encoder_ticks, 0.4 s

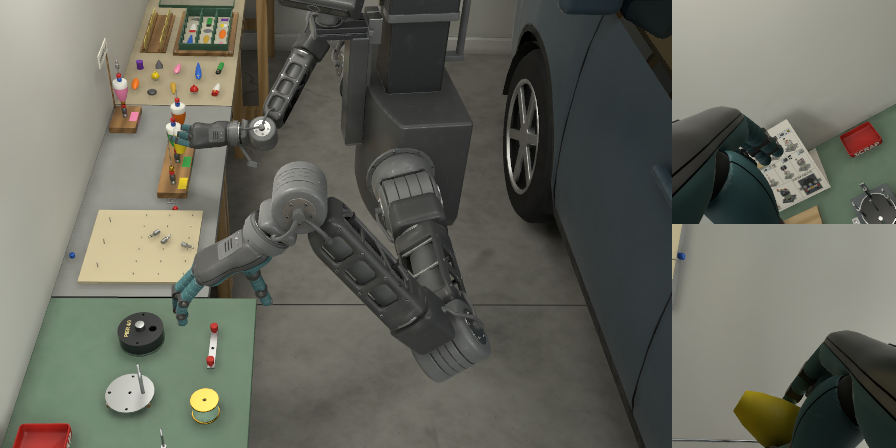R joints 10 86 -57 130 -50 -66 62, 470 -416 195, 68 -66 -32, 73 58 35, 21, tips 15 21 124, 15 69 125, 7 44 64, -10 42 57. L joints -13 86 63 104 90 -104 10, 382 529 552, 0 0 -100, -100 0 0, 96, tips 15 12 123, 21 -106 124, 4 -106 125, -13 -107 122. Torso joints 452. Base. Camera 375 1339 1389, -14 -75 -65, -99 15 4
2164,3031,1398,3522,1482,1301,2752,21,15,21,124,15,69,125,7,44,64,-10,42,57,1904,3023,2765,3227,3077,870,2163,96,15,12,123,21,-106,124,4,-106,125,-13,-107,122,452,0,0,2048

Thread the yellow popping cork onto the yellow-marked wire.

2143,3165,1380,3508,1302,1384,2832,6,16,30,122,16,60,124,7,44,64,-10,42,57,1904,3024,2765,3228,3077,870,2163,96,15,12,123,21,-106,124,4,-106,125,-13,-107,122,452,0,0,2048
